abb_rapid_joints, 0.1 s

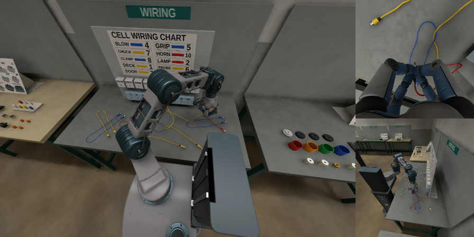R joints 50 86 35 77 4 65 -34, -180 -445 142, -5 -1 -100, -26 -96 2, 7, tips 0 -11 152, 7 0 151, 0 15 154, -15 0 155. Torso joints 591. Base. Head -83 52. Camera -51 88 737, 7 -62 -78, -99 -12 0
MoveAbsJ [50.2,85.7,34.9,77.2,4.1,65.4,-34.3], vmax, fine, tool0;
g_MoveTo 7.2;
Set_thumb [0.0,-10.7,152.2];
Set_index [6.8,0.0,150.7];
Set_middle [0.0,15.5,154.5];
Set_ring [-14.9,0.0,154.5];
Set_torso [591.4];
Set_base [0.0,0.0,0.0];
Set_head [-83.1,51.7];

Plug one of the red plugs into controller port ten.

MoveAbsJ [47.8,86.5,34.0,78.5,0.3,64.7,-8.8], vmax, fine, tool0;
g_MoveTo 0.0;
Set_thumb [0.0,0.7,145.4];
Set_index [-10.2,0.0,138.2];
Set_middle [0.0,-11.6,136.4];
Set_ring [12.0,0.0,136.5];
Set_base [-0.1,0.0,0.0];
